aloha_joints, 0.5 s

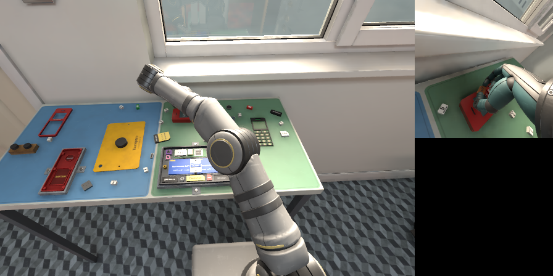R joints -17 56 38 43 -71 85 114, 627 215 845, 27 13 -96, 44 -90 0, 9, tips 14 23 90, 15 53 92, 5 37 57. Torso joints 356. Base. Head -3 48. Camera 19 154 1326, 67 -4 -74, -5 -100 0
[-0.293, 0.977, 0.668, 0.746, -1.245, 1.478, 1.984, 0.12, 0.014, 0.023, 0.090, 0.015, 0.053, 0.092, 0.005, 0.037, 0.057, 0.356, 0.000, 0.000, 0.000, -0.053, 0.839]

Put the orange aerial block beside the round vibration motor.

[-0.294, 0.979, 0.668, 0.744, -1.245, 1.479, 1.984, 0.08, 0.014, 0.024, 0.089, 0.016, 0.050, 0.090, 0.005, 0.037, 0.057, 0.356, 0.000, -0.045, 0.000, -0.056, 0.839]
